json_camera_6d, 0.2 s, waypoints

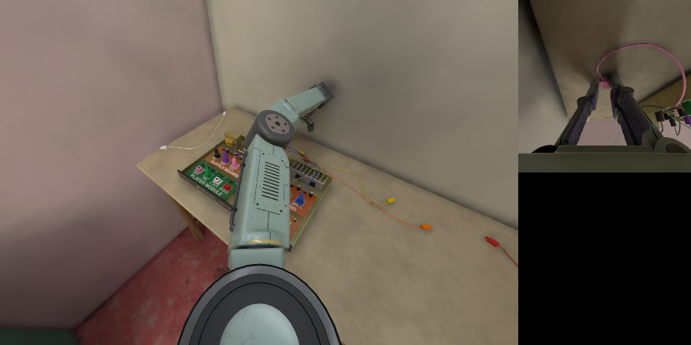R 93 -177 855, -52 39 76, -38 69 -62, 20. Base. Camera 548, 0 -67 -75
{"arm": {"position": [0.093, -0.177, 0.855], "rotation": [0.765, 0.610, 0.208, -0.380, 0.688, -0.619], "gripper": 0.020}, "base": [0.000, 0.000, 0.000]}

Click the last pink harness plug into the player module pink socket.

{"arm": {"position": [0.095, -0.176, 0.857], "rotation": [0.764, 0.608, 0.214, -0.374, 0.689, -0.621], "gripper": 0.000}, "base": [0.000, 0.000, 0.000]}
